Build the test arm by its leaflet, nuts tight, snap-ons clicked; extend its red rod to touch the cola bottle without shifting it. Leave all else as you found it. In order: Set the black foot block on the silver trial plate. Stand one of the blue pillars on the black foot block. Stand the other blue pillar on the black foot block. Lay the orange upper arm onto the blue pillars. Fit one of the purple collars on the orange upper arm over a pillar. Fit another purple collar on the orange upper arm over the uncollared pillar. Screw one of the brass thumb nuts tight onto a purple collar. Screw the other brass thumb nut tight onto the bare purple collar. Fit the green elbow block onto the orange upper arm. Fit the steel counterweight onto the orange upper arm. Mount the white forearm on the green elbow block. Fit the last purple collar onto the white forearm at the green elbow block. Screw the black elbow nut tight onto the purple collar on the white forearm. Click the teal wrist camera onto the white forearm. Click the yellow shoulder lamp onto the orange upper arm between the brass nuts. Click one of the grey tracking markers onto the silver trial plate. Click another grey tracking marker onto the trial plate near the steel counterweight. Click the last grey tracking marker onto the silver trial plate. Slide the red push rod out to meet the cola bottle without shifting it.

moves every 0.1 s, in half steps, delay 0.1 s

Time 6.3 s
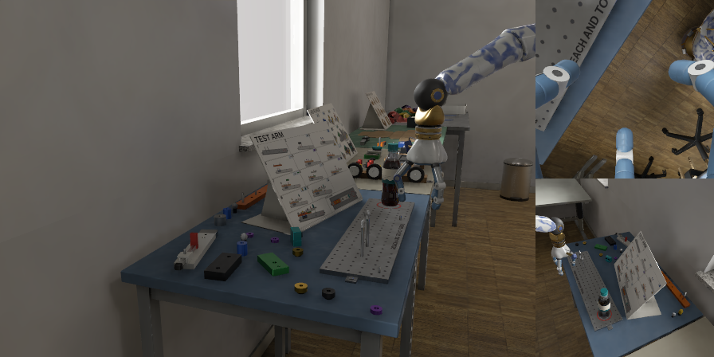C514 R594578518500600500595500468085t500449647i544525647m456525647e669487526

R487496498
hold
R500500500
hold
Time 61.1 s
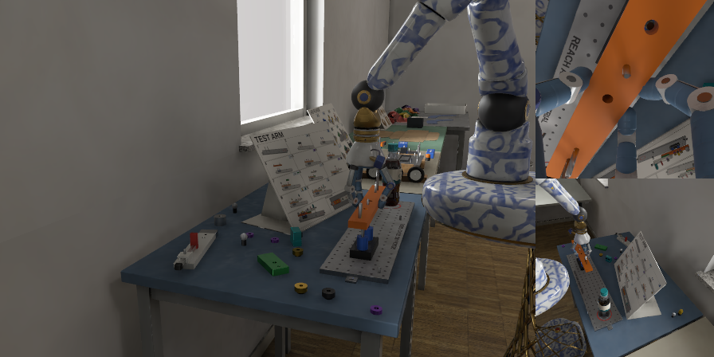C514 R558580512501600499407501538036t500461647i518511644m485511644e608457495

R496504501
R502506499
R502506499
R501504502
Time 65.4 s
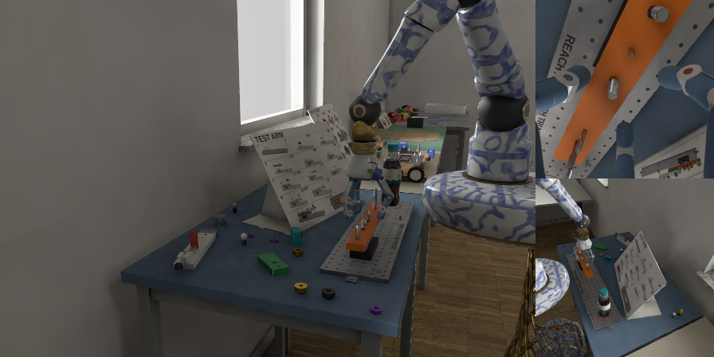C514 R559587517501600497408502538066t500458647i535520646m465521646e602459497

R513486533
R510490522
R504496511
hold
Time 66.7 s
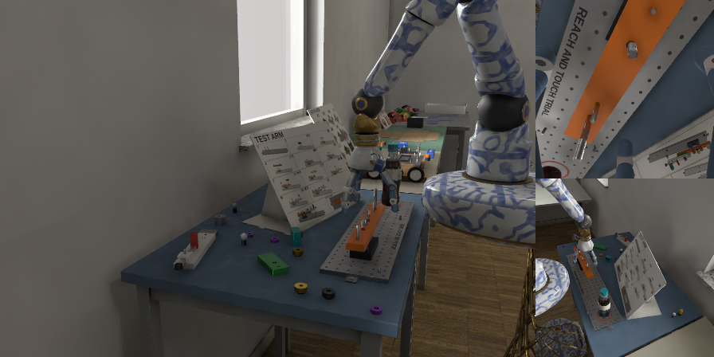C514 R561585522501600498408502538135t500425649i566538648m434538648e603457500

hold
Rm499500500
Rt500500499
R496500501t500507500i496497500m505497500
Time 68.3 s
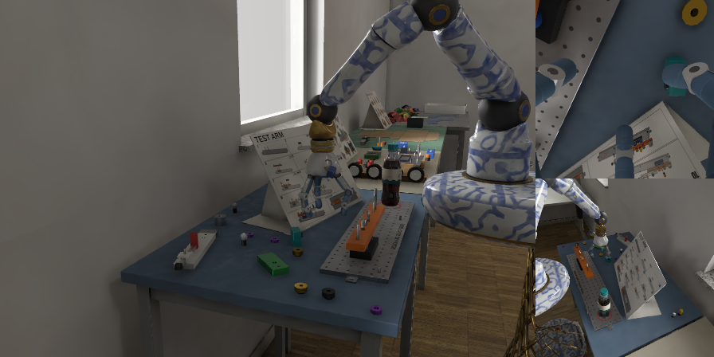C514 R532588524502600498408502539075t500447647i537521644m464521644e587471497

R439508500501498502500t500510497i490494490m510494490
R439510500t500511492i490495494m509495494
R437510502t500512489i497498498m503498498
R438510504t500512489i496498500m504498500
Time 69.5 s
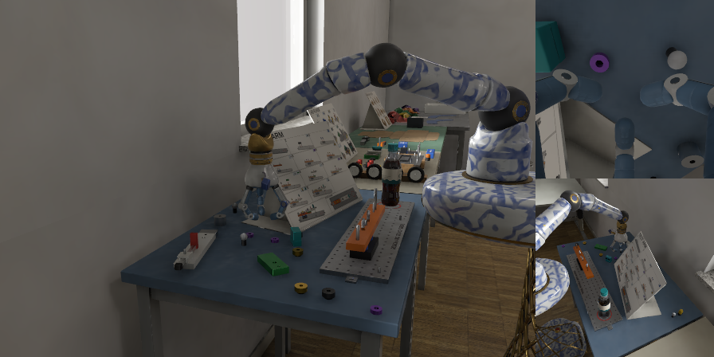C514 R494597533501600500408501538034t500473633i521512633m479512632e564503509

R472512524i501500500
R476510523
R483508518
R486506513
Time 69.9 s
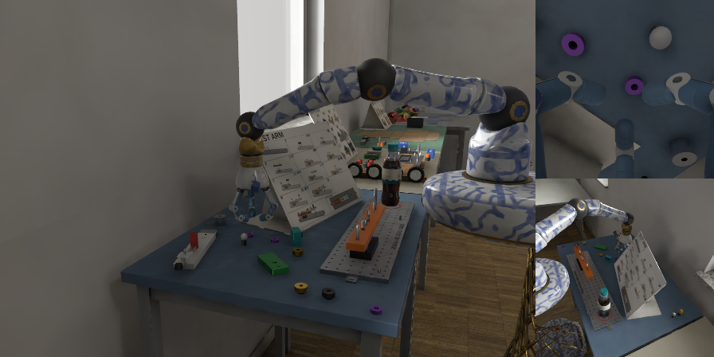C514 R489599538501600499408501539034t500475633i522512633m478513633e562508514

R487506511
R491504510
hold
R501500502
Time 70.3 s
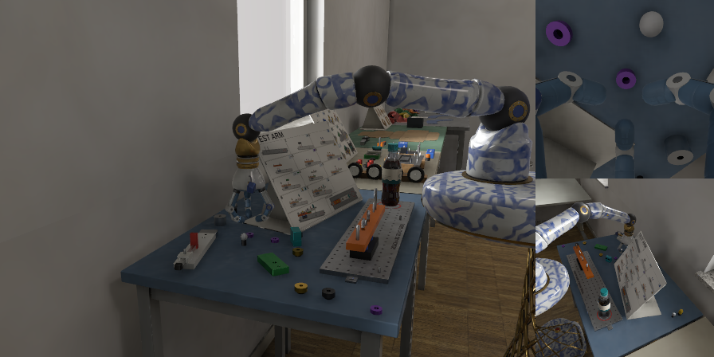C514 R486600540500600499408500539034t500475633i522512633m478513633e560512518

hold
hold
R498522501501498502500
R496544501
R496548501
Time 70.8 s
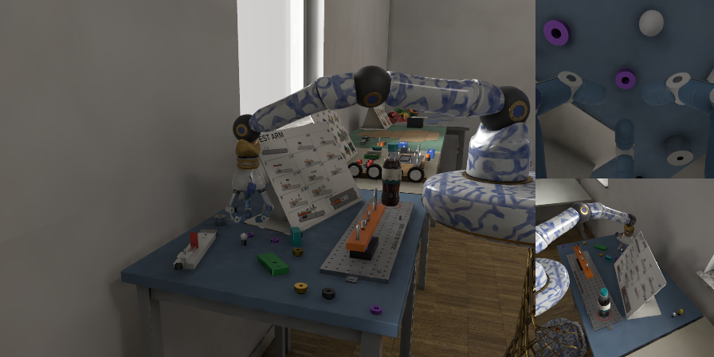C514 R486603540499600500407500538034t500475633i522512633m478513633e560515518

R498540501
R500528500
R500518500
R500510500
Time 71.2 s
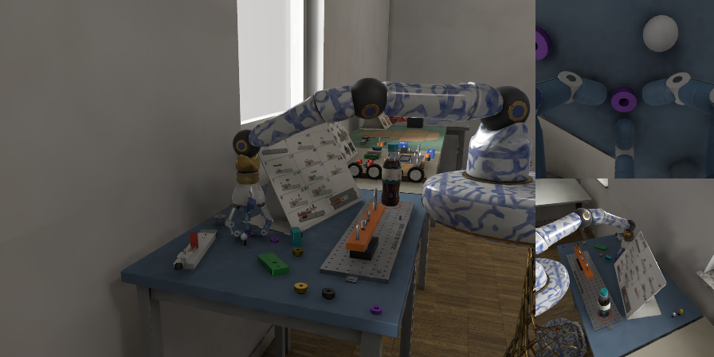C514 R486611540499600500407500538034t500475633i522512633m478513633e559520519

hold
hold
R501500497t500505500i496498500m504498500
hold
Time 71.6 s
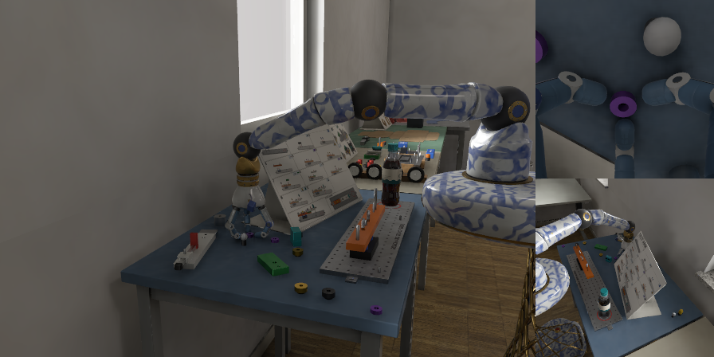C514 R486612540499600500407499538033t500476632i521512632m479512632e559520519

Ri496498500m504498500
Rt500503500i496498500m504498500
Rt500503500i496498500m504497500
Rt500503500i496498500m504497500
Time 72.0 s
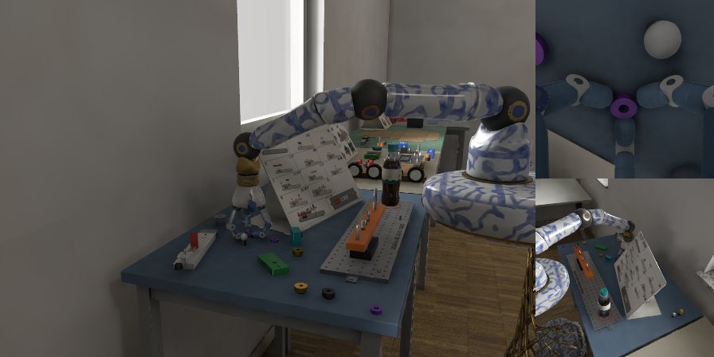C514 R486612540499600500407499538023t500480632i517510632m483510633e559520519

Rt500503500i496498500m504497500
Rt500499500i499500500m501500500
Rt500502498i496498497m504498497
Rt500505496i492495494m508496494
Rt500508495i490494492m511494492
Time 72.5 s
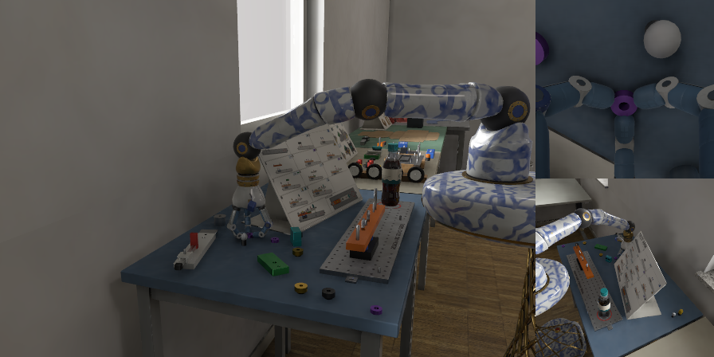C514 R486612540499600500407499538018t500482632i514508632m486508632e559520519

Rt500507496
Ri491495494m509495495
hold
R504496499
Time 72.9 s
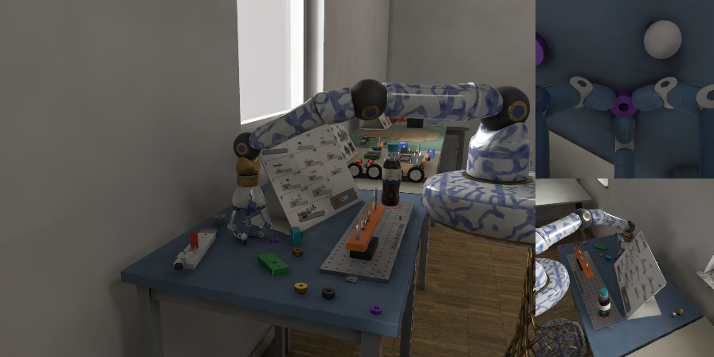C514 R486612540499600500407499538016t500483632i514508632m487507631e559520519

R514480491m509495494
R530460482e513442458
R557448464
R581448447
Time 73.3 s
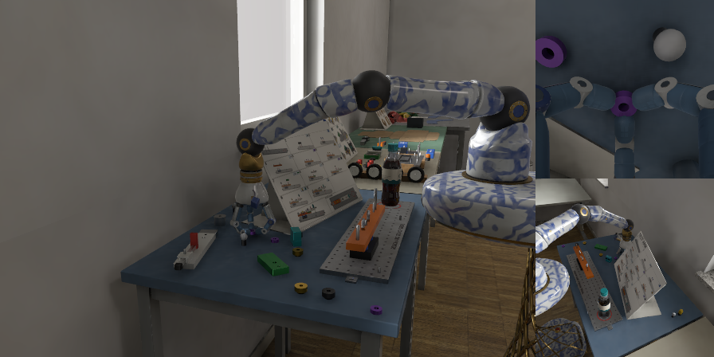C514 R489608538499600499407499538016t500483632i514508632m487507632e561513514

R597448438
R601450436
R603454436e571414440
R605458435
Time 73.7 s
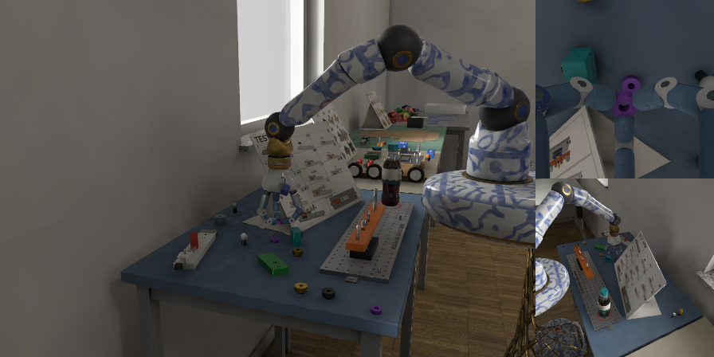C514 R509597525498600499407498537016t500483632i514508632m487507632e572489500

R606462432
R607462434
R605464435
R603466438e588444474
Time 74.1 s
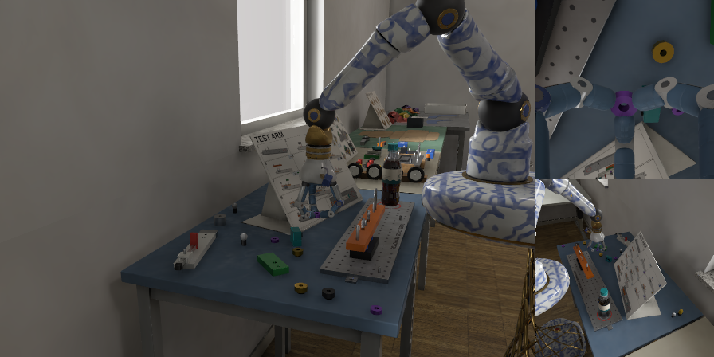C514 R532589510498600499407498537016t500483632i514508632m487507632e590472490

R591470446499500498500e580454481
R574480458
R544500475
R521516489
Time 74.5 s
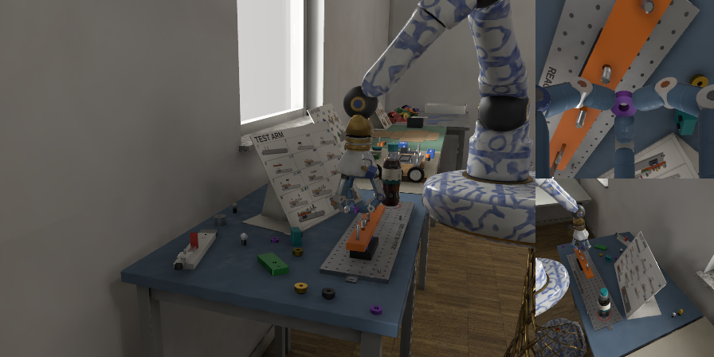C514 R552582499498600499407498537016t500483632i514508632m487507632e608461487

R508514497
hold
hold
hold
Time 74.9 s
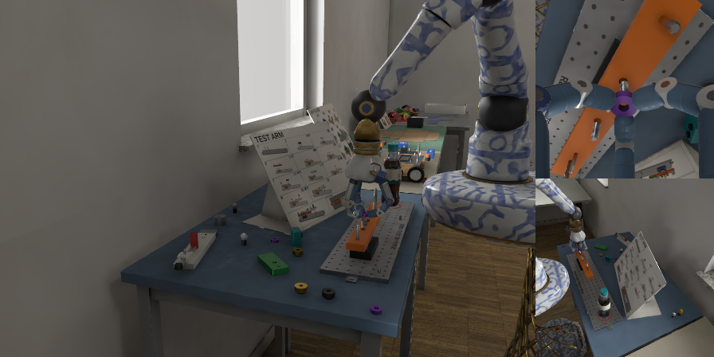C514 R555585497499600499407499537016t500483632i514508632m487507632e608461486

hold
R500502500
R499504498
R497504499
R500506500
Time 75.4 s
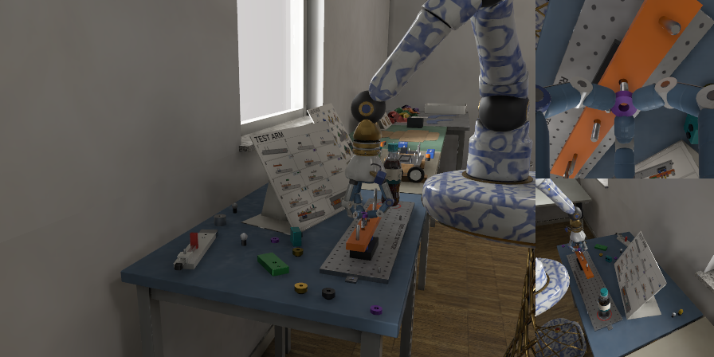C514 R554585497499600499407499537016t500483632i514508632m487507632e607462486

R501506502
R501506502
R500508500
R500510500
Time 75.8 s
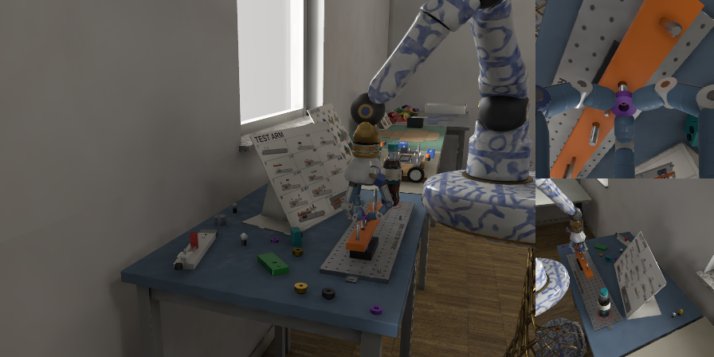C514 R554587497499600499407499537016t500483632i514508632m487507632e607462486

R500510500
R500510500
R500510500
R500510500
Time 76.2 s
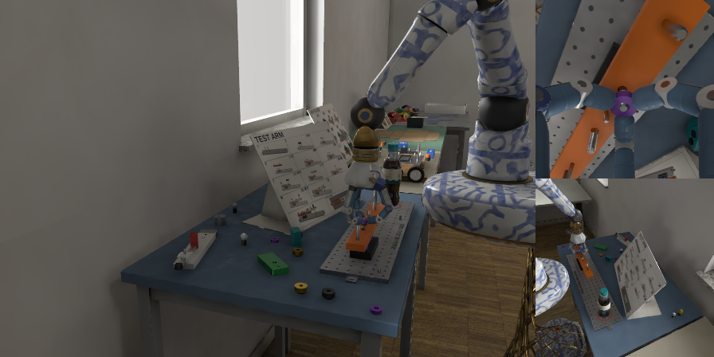C514 R554589497499600499407499537016t500483632i514508632m487507632e605463486

R500510500
R500510500i491494494m508494494
R500510500
R500510500
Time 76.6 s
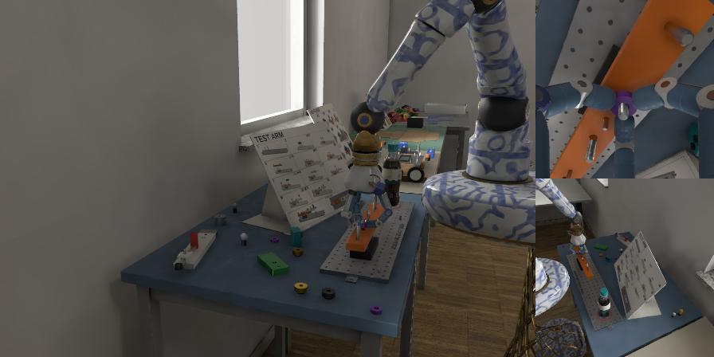C514 R554591497499600499407499537016t500483632i514508632m487507632e603465485

R500500500
hold
hold
hold
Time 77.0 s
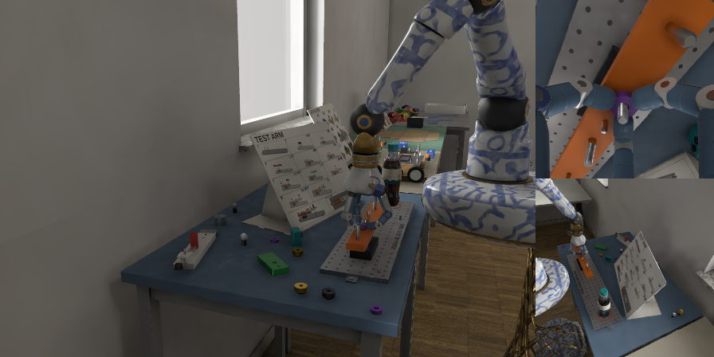C514 R554592497499600499407499537016t500483632i514507632m486506631e603465485

hold
Rm508496495
hold
R502498499
R503494501
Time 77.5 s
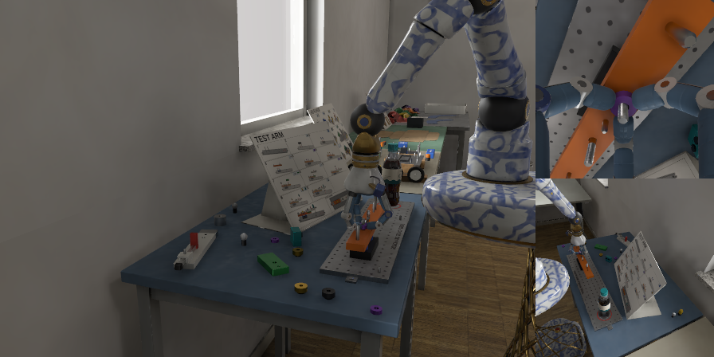C514 R554592497499600499407499537016t500483632i514507632m486507631e603465485

hold
R500502500
R500506500
R500506500
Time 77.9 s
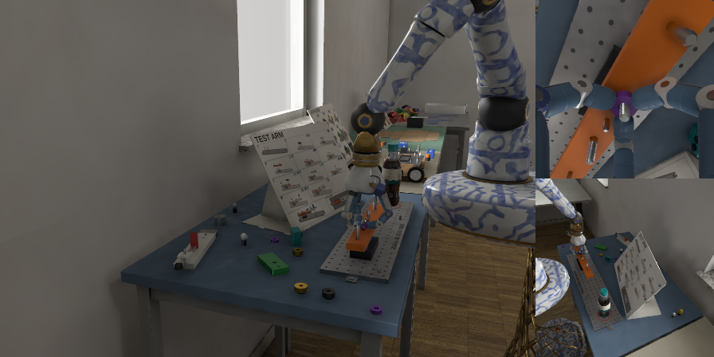C514 R554592497499600499407499537016t500483632i514507632m487507631e603465485

R500506500
R500506500
R500504500
hold
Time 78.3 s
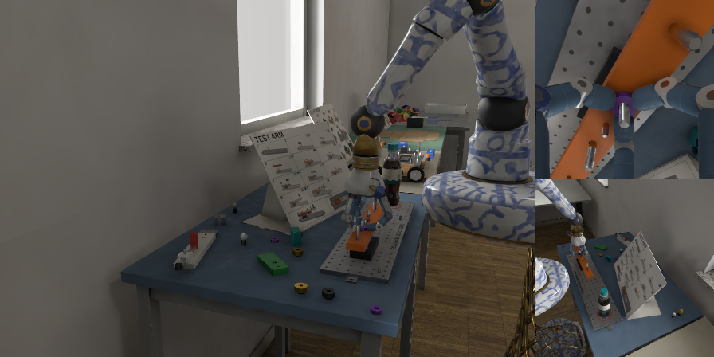C514 R554593497499600499407500537016t500483632i514507632m487507631e602465485

hold
Rt500505497i494495496m506497497
Rt500501499i498498499m502499499
Rt500499500i501500500m499500500
Rt500498500i501501500m499500500
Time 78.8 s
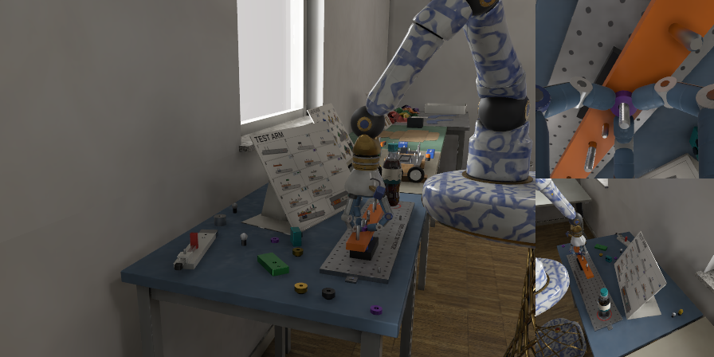C514 R554593497499600499407499537018t500482632i515508632m486507632e602465485

Rt500498500i502501500m498501500
Rt500498500i502501500
Rt500494500i506504500m494504500
Rm494504500
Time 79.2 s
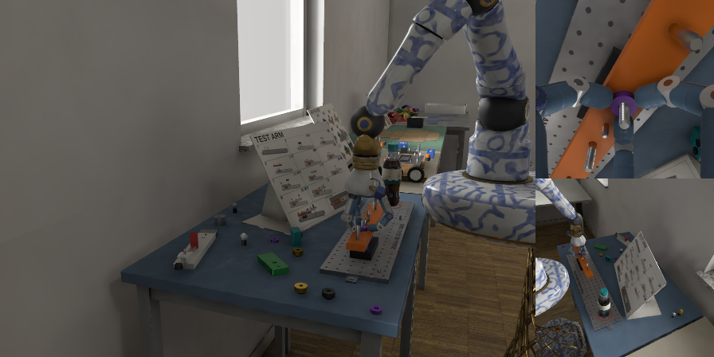C514 R554593497499600499407499537023t500479632i517509632m483508632e602465485

Rt500496501
hold
Rm499501501
hold
R497496499
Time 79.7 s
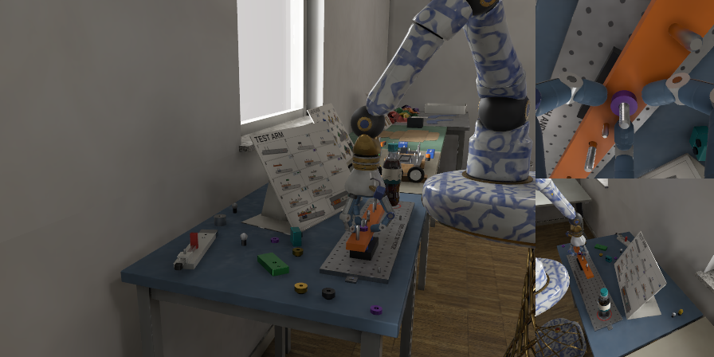C514 R554593497499600499407500537033t500475632i521512632m479512632e602465485

R485484494500496500500
R465476491500492500500
R432490481500484500500
R403510482502474499500
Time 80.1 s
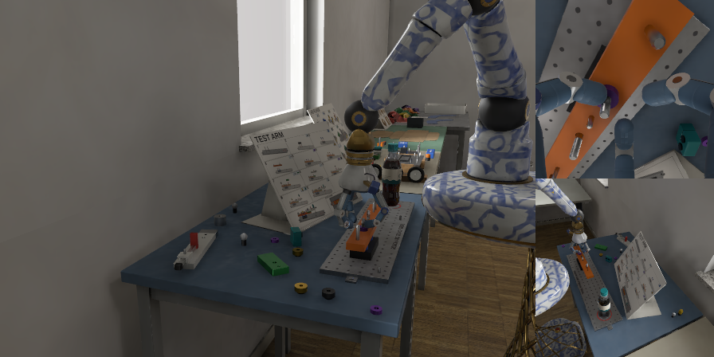C514 R546590495499600499405499531034t500475633i521512632m478512633e600467484

R394520511502464499500
R398522547500456500500e424550530
R410520577498452501500e426542550
R419520593498452501500e431538564
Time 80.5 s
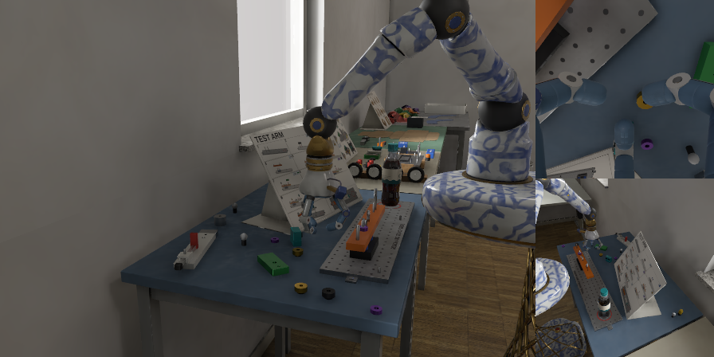C514 R524594503500600500400500500034t500475633i521512632m478512633e584479490

R426520599499452503500
R431520597499452503500
R441518581501460502500
R453514562500468500500
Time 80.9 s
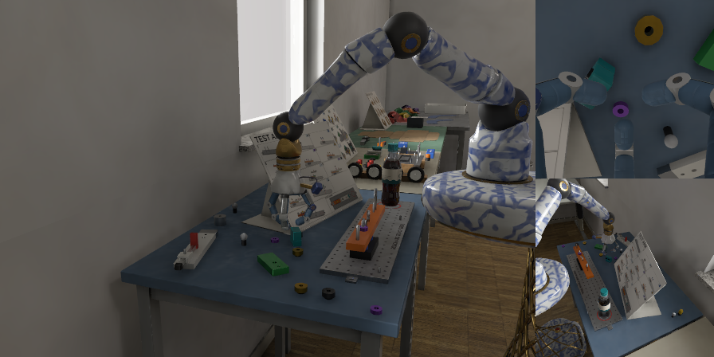C514 R510598522500600500405500469034t500475633i521512632m478512633e574485501

R465510541501476502500
R477508525501482502500
R489504512
hold
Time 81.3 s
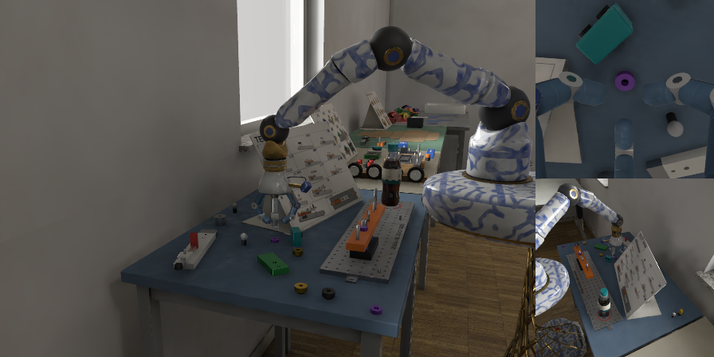C514 R504600530500600500411500454034t500475633i521512632m478512633e568492510

R500500500
hold
R499506498
R499524498498498501500
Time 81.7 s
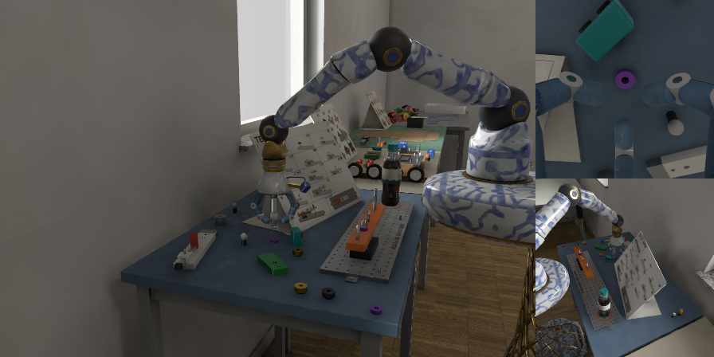C514 R503601530500600500411500454034t500475633i521512632m478512633e568492510

R497544499
R498546501
R500538500e490526497
R500528500e494520496
